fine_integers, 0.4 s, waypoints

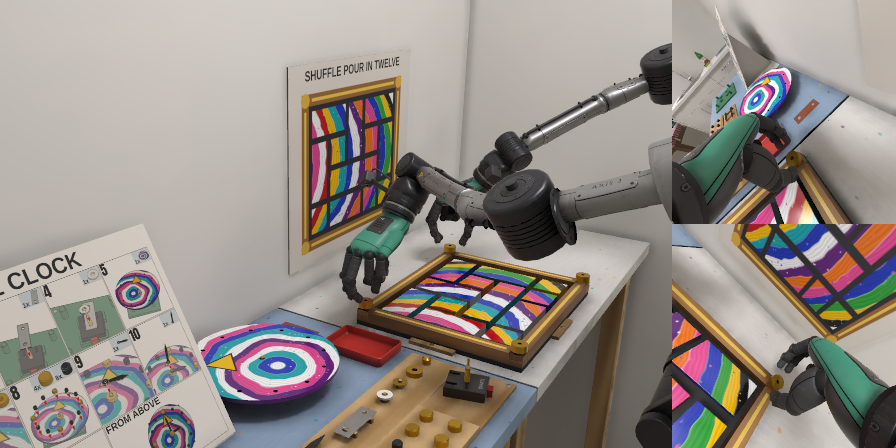R 592 -213 63, 3 1 -100, 98 20 3, 35, tips 15 21 124, 24 72 126, 6 72 125, -10 40 66, -21 40 60. L 598 125 63, 1 3 -100, -22 -98 -3, 35, tips 15 -22 124, 24 -72 125, 6 -72 125, -10 -40 67, -21 -39 60. Base. Camera 7 1138 574, 51 -80 -32, -84 -55 1
59249,-21339,6272,19764,24195,402,3531,1503,2132,12447,2392,7162,12579,620,7165,12532,-1016,4009,6572,-2124,3956,5963,59791,12464,6320,-30919,3431,-66,3500,1522,-2170,12415,2363,-7183,12523,589,-7158,12505,-979,-4016,6653,-2138,-3940,5962,0,0,0

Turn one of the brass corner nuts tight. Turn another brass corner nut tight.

59211,-21599,6191,19796,24169,378,3525,1508,2142,12448,2390,7160,12581,622,7169,12529,-1022,3998,6565,-2091,3961,5974,59832,12257,6133,-30925,3441,-77,3514,1525,-2123,12426,2367,-7132,12528,586,-7144,12518,-985,-4059,6637,-2095,-3962,5968,15,12,-3
